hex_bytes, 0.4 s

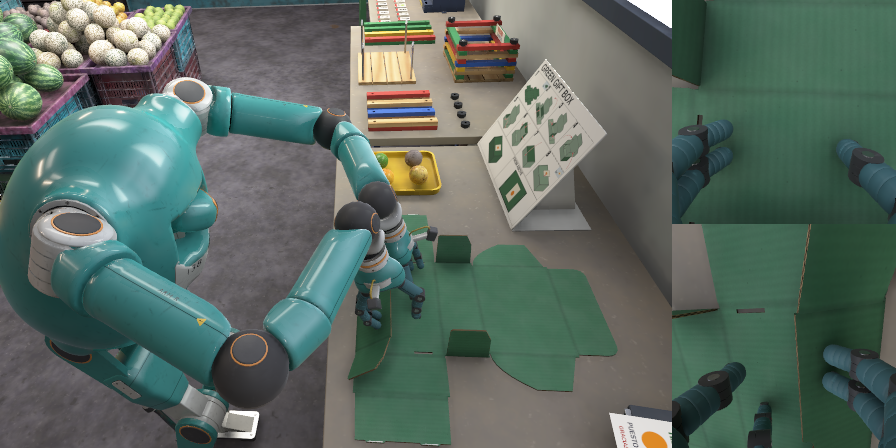R 85 728 620, 30 95 -2, -95 30 10, 59, tips 0 -38 145, 12 38 146, -12 38 146. L 141 768 751, 36 93 1, -9 5 -100, 80, tips 0 50 145, 12 -47 147, -12 -48 146. Base. Camera 790, -2 63 78, 100 4 0

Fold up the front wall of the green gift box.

8688F44F981075861F9298008008008008008008007F380D8008008008008008005F78007F3803800800800800800800800800800
